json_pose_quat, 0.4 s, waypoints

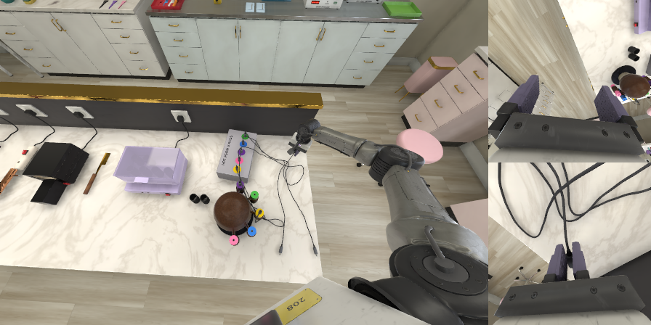R 488 -459 67, -5 14 -99, 85 52 3, 13. L 300 470 480, 0 0 -100, 42 -91 0, 94. Base. Head -26 64. Camera 216 -27 821, 40 -19 -90, -44 -90 0
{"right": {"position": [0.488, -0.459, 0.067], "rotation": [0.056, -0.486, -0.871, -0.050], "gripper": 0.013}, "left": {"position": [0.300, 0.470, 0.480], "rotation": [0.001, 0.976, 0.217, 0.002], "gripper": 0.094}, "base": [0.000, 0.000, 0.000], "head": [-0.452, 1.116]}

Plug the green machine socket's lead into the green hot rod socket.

{"right": {"position": [0.440, -0.354, 0.131], "rotation": [0.253, -0.502, -0.801, -0.207], "gripper": 0.000}}
